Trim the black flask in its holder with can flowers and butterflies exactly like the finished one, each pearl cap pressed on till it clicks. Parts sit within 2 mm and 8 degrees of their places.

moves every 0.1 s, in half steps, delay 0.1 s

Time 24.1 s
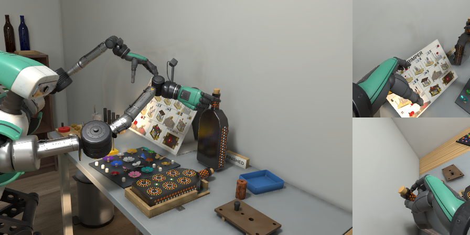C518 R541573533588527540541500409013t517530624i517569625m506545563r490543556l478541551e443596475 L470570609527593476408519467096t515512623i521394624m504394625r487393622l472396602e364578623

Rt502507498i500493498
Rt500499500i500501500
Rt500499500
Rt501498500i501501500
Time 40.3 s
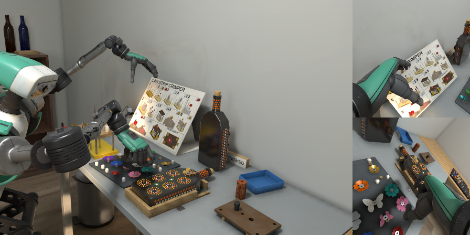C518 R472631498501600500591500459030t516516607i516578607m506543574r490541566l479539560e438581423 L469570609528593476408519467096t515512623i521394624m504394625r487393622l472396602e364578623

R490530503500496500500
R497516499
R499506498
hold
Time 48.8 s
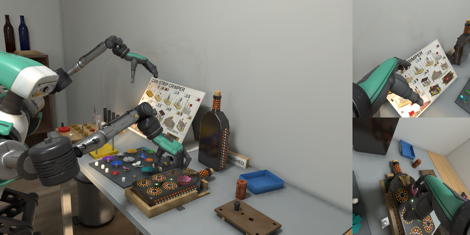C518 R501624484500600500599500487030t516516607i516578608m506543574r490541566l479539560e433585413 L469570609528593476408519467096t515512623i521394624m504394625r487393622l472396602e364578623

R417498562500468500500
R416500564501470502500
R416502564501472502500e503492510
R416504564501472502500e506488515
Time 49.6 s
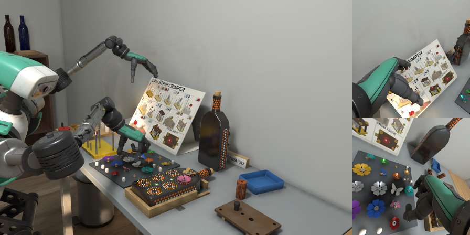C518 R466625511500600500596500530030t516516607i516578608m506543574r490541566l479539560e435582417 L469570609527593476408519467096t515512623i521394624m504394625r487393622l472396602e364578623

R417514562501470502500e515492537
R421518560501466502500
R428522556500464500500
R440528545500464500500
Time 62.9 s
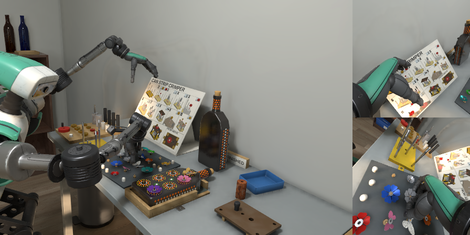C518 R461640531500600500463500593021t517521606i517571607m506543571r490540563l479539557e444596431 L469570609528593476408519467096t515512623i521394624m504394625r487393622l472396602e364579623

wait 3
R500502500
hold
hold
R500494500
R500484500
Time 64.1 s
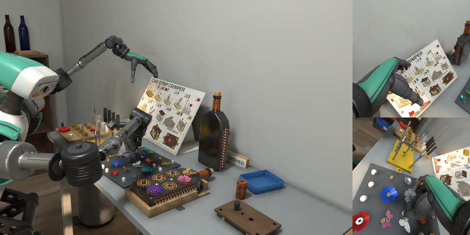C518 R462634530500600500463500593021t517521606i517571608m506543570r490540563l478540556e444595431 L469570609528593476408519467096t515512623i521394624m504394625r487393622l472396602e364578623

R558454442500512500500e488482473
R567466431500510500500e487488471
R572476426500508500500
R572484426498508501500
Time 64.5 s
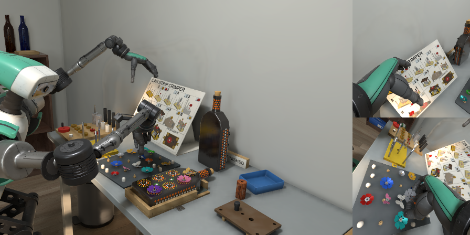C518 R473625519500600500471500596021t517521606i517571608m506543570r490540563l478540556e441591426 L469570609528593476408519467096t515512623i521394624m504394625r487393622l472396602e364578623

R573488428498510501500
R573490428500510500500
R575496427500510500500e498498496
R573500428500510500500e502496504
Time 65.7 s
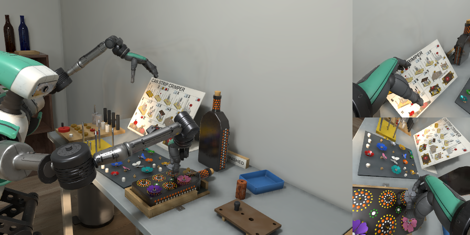C518 R505625487500600500486500599021t517521606i517571608m506543570r490540563l478540556e441593424 L469570609528593476408519467096t515512623i521394624m504394625r487393622l472396602e364578623

hold
R502502499500504500500
R501504497500508500500
R501504497
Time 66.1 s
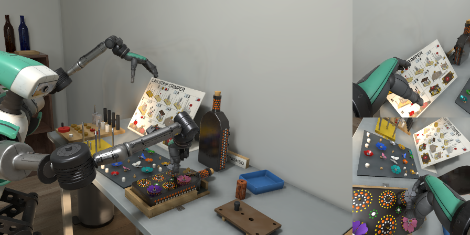C518 R505625487500600500488500599021t517521606i517571608m506543570r490540563l478540556e441593424 L469570609528593476408519467096t515512623i521394624m504394625r487393622l472396602e364578623

R499502498
R500504500
R498506501
hold
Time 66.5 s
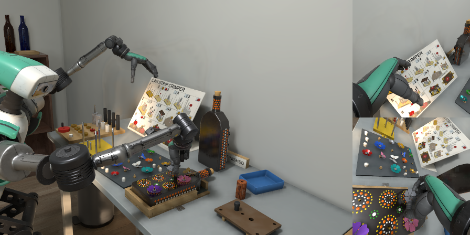C518 R505627487500600499490501599021t517521606i517571608m506543570r490540563l478540556e440593423 L469570609528593476408519467096t515512623i521394624m504394625r487393622l472396602e364578623

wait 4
R500498500
hold
hold
R500504500
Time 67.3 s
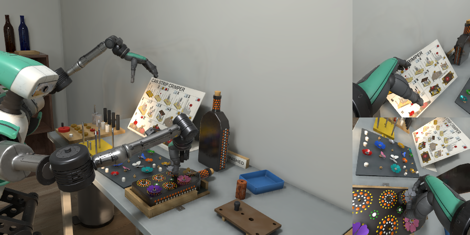C518 R505627487500600500490500599021t517521606i517571608m506543570r490540563l478540556e440594423 L469570609528593476408519467096t515512623i521394624m504394625r487393622l472396602e364578623

R500508500
R499510498
R499508498t499500500
Rt499500500i500499500
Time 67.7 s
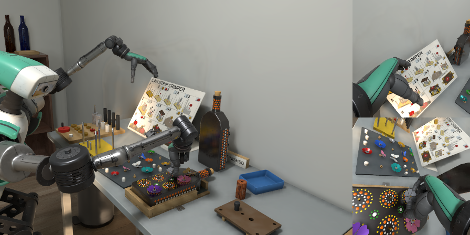C518 R505628487500600500490500599021t517521606i517571608m506543570r490540563l478540556e440594423 L469570609528593476408519467096t515512623i521394624m504394625r487393622l472396602e364578623

Rt500499500i500501500
Rt500498500i500502500
Rt500498500i500503500
R498500501t499496501i499506500m500500501r500500501l500500501
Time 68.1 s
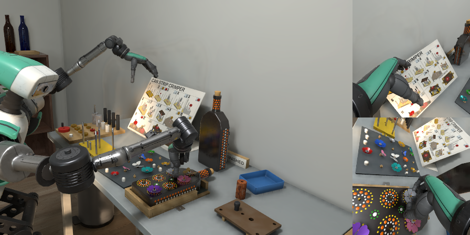C518 R505629487500600500490500599023t516520606i517572608m506543570r490540563l478540556e440595422 L469570609528593476408519467096t515512623i521394624m504394625r487393622l472396602e364578623

Rm500500502r500500502
Rt500498500m500500503l501499502
Rr500500502l501499502
Rm500500502
hold
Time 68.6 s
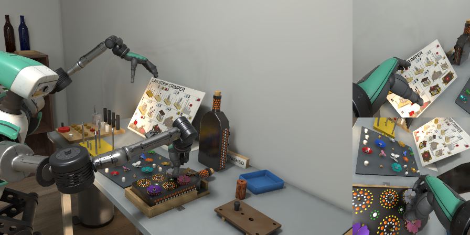C518 R505629487500600500490500599029t516517607i516577608m506543573r490540565l479539558e440595422 L469570609528593476408519467096t515512623i521394624m504394625r487393622l472396602e364578623

hold
R500492500
R500484500500502500500t500499501i500501500
R496478502502508499500
R490478507502514499500t500499500
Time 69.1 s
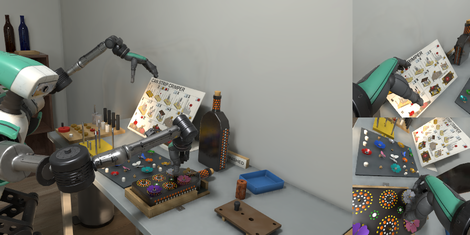C518 R505627487500600500491500600029t516516607i516578608m506543574r490540566l479539559e440594423 L469570609528593476408519467096t515512623i521394624m504394625r487393622l472396602e364578623

R480482517500524500500
R467488528500532500500e482486466
R456494541500536500500
R448496548500536500500
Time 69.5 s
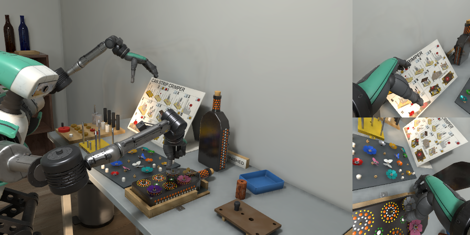C518 R500624492500600500510500600030t516516607i516578608m506543574r490540566l479539559e437592417 L469570609528593476408519467096t515512623i521394624m504394625r487393622l472396602e364578623

R444506552500536500500
R444512552502536499500
R446520548503536501500
R453528543501536502500e495490494
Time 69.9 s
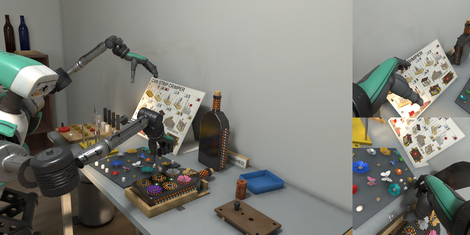C518 R488626503501600500535500594030t516516607i516578608m506543574r490540566l479539559e434591412 L469570609527593476408519467096t515512623i521394624m504394625r487393622l472396602e364578623

R464538535500534500500e497488499
R476544524500528500500
R486536512500518500500
R493526504
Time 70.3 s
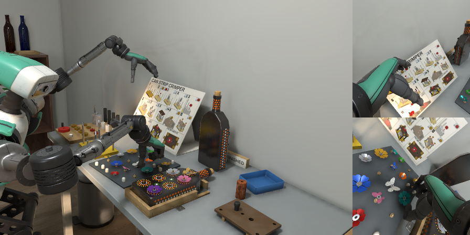C518 R481634509500600500555500583030t516516607i516578608m506543574r490540566l479539559e433589411 L469570609528593476408519467096t515512623i521394624m504394625r487393622l472396602e364578623

R500512500
R500506500
hold
hold
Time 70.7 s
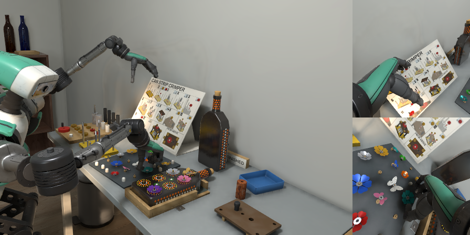C518 R481637510500600500556500583030t516516607i516578608m506543574r490540566l479539559e434590412 L469570609528593476408519467096t515512623i521394624m504394625r487393622l472396602e364578623

hold
R499504498
R499510498
R499514498
R499512498
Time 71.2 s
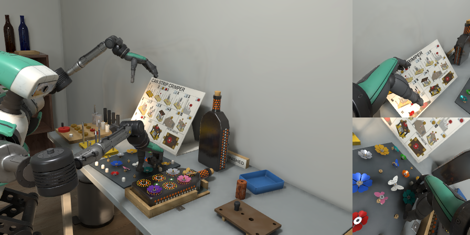C518 R481638509500600499556500583030t516516607i516578608m506543574r490540566l479539559e434591411 L469570609528593476408519467096t515512623i521394624m504394625r487393622l472396602e364578623

R499508498
R500506500
hold
hold
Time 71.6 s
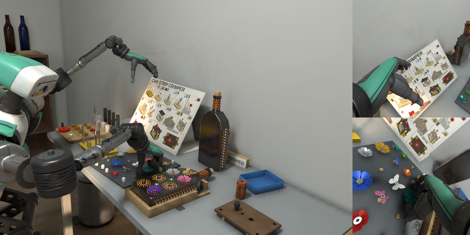C518 R481640509500600500556500583030t516516607i516578608m506543574r490540566l479539559e434591411 L469570609528593476408519467096t515512623i521394624m504394625r487393622l472396602e364578623

Rt500502500i500498500
Rt500505500i500495500
hold
Rt501505500i501495500
Ri501495500
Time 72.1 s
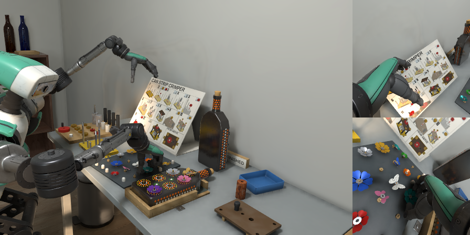C518 R481640509500600500556500583024t516520607i516574608m506543574r490540566l479539559e434592411 L469570609528593476408519467096t515512623i521394624m504394625r487393622l472396602e364578623

Rt500498500i501495500
Rt499499499i500499499
Rm500500498r500500499l500500499
Rt500502499i500499499m500500497r500500498l500500498
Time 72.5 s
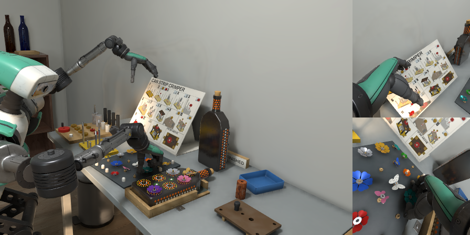C518 R481640509500600500556500583022t516519607i517570608m506543574r490540566l479539559e434591411 L469570609528593476408519467096t515512623i521394624m504394625r487393622l472396602e364578623

Rr500500497
Rm500500498
Rr500501499
hold
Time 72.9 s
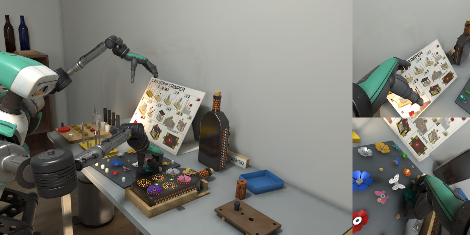C518 R481640509500600500556500583021t516521606i517570607m506543571r490541563l478539557e434591411 L469570609528593476408519467096t515512623i521394624m504394625r487393622l472396602e364578623

R500498500
R500492500
R500482500
R499470498500498500500
R497458495500494500500
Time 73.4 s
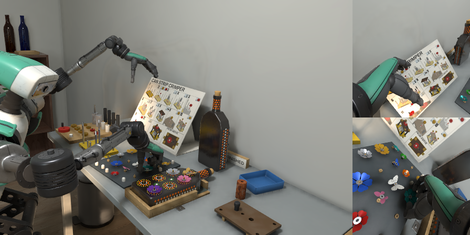C518 R481638509500600500556500583021t517521606i517570607m506543571r490541563l478539557e434591411 L469570609528593476408519467096t515512623i521394624m504394625r487393622l472396602e364578623

R499448480500482500500
R500444462500470500500
R501450441501464502500e477498469
R501460425501464502500
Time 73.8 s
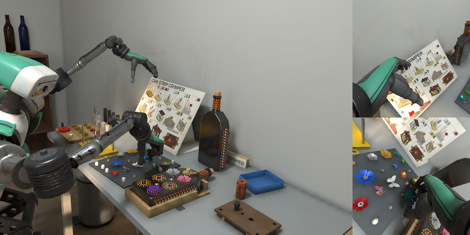C518 R481627504500600500543500590021t517521606i517570607m506543571r490541563l478539557e432590409 L469570609528593476408519467096t515512623i521394624m504394625r487393622l472396602e364578623

R502472413500464500500
R501482407500462500500
R501492407498462501500
R501498411498462501500
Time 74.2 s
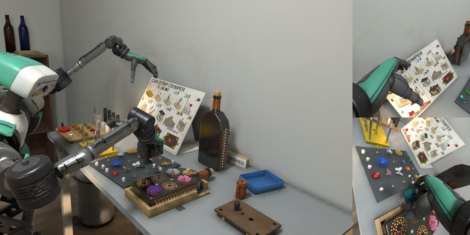C518 R481622485500600501517499599021t517521606i517570607m506543570r490541563l478539557e426592401 L469570609528593476408519467096t515512623i521394624m504394625r487393622l472396602e364578623

R500504423498462501500
R501510441498466501500
R501516463498476501500
R500516482498486501500
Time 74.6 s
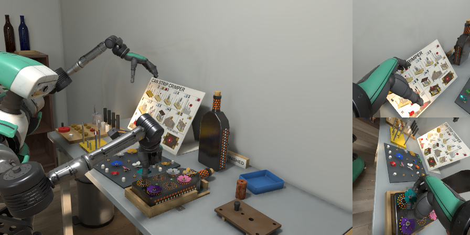C518 R481623471500600500492500600021t517521606i517570607m506543570r490541563l478539557e423595398 L469570609528593476408519467096t515512623i521394624m504394625r487393622l472396602e364578623

R499510494
hold
R500502500
hold
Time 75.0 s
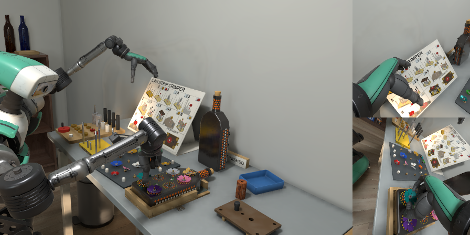C518 R481625469500600500488500599021t517521606i517570607m506543570r490541563l478539557e423596398 L469570609528593476408519467096t515512623i521394624m504394625r487393622l472396602e364578623

hold
hold
R498500501500502500500
R499504503500504500500
R499506503
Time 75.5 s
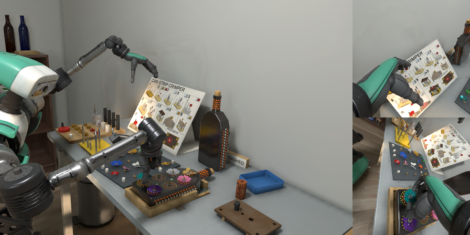C518 R481625470500600500489500599021t517521606i517570607m506543570r490541563l478539557e423596398 L469570609528593476408519467096t515512623i521394624m504394625r487393622l472396602e364578623

R500506500e496492497
R500506500e496494497
R499506498
hold
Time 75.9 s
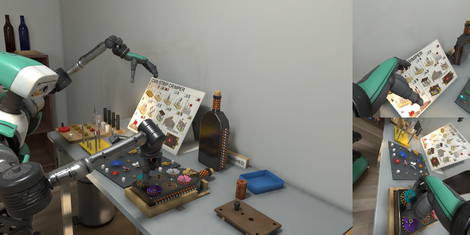C518 R481626470500600500490500599021t517521606i517570607m506543570r490541563l478539557e422595397 L469570609528593476408519467096t515512623i521394624m504394625r487393622l472396602e364578623

R500506500
hold
hold
R499502498
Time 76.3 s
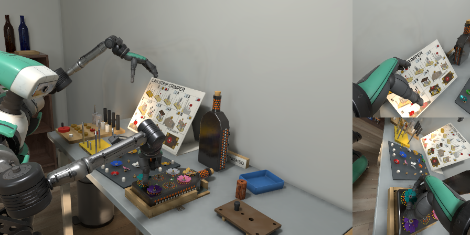C518 R481626470500600500490500599021t516521606i517571607m506543570r490541563l478539557e422595397 L469570609528593476408519467096t515512623i521394624m504394625r487393622l472396602e364578623

R499498498
R499496498
R499496498
R499496498
hold
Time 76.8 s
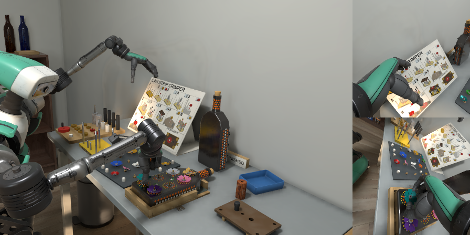C518 R481626470500600500490500599021t516521606i517570607m506543570r490541563l478539557e422595397 L469570609528593476408519467096t515512623i521394624m504394625r487393622l472396602e364578623

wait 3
R498500501
hold
R500502500500502500500
R500504500
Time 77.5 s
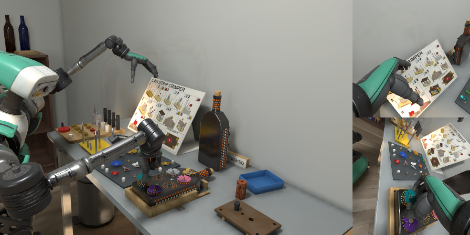C518 R481626470500600500490500599021t516521606i517570607m506543570r490541563l478539557e422595397 L469570609528593476408519467096t515512623i521394624m504394625r487393622l472396602e364578623

R500506500
hold
hold
hold
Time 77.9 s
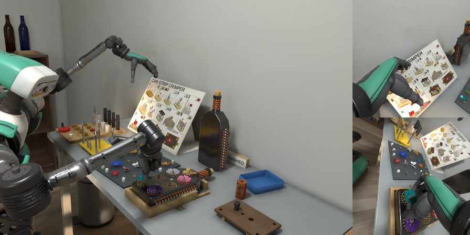C518 R481627470500600500490500600021t517521606i517570607m506543570r490541563l478539557e422595397 L469570609528593476408519467096t515512623i521394624m504394625r487393622l472396602e364578623

R500506500
R500510500
R500510500
R500508500t499500500
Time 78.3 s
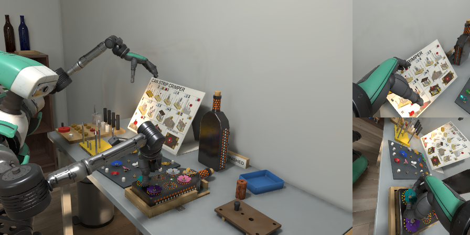C518 R481628470500600500490500600021t517521606i517570607m506543570r490541563l478539557e422595397 L469570609528593476408519467096t515512623i521394624m504394625r487393622l472396602e364578623

Rt499500500i500499500
Rt500499500i500501500
Rt500499500i500502500
Rt500498500i500503500
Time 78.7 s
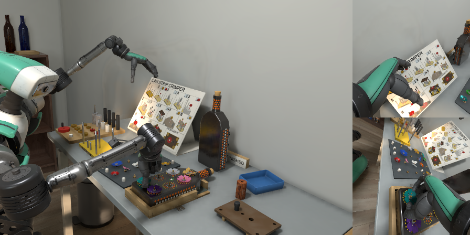C518 R481629470500600500490500600022t516520606i517570607m506543570r490541563l478539557e422596397 L469570609528593476408519467096t515512623i521394624m504394625r487393622l472396602e364578623

Rt499496501i499506500m500500501r500500501l500500501
Rt500497500m500500502r500500502l500500502
Rt500498500m500500503
R498500501r500500502
